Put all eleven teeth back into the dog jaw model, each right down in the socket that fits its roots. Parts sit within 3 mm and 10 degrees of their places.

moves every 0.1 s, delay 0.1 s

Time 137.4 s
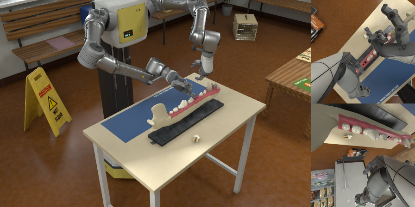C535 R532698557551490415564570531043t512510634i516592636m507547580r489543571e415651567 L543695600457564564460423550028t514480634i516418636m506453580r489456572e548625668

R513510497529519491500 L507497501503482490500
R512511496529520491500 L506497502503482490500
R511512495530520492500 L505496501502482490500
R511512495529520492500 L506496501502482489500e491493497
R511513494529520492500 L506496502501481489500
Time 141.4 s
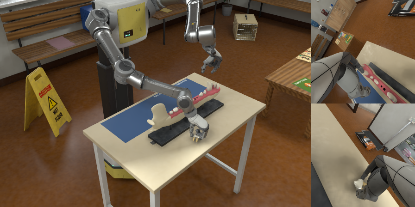C535 R544761547486599505592515463019t514522634i517569636m507547580r489543571e449684586 L559690594467594507415474454028t514480634i516418636m506453580r489456572e538611665

Rt501511498i502489496m500500496r500500497
Rt501512498
Rt501511498m500500496r500500497
Rt501511498m500500497r500500497
Rt501511498m500500497r500500497
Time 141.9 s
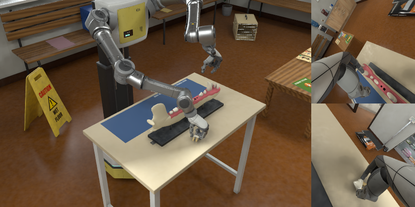C535 R544761547486599505592515463018t514523634i517567635m507547575r489543567e449684586 L559690594467594507415474454028t514480634i516418636m506453580r489456572e538611665

R499493502t501511498m500500497r500501497e505495499 L500501500498501501500
R499484502t501511498m500500497r500501497e501490495 L500505496496502502500
R501470508501502498500t500505499i500495499m500500497 L501509493494503503500
R503455516502505494500t499501500i499499501m500501499r500501499 L502511490491505504500
R503451522504509487500t499502500i500498500 L503511490489506505500
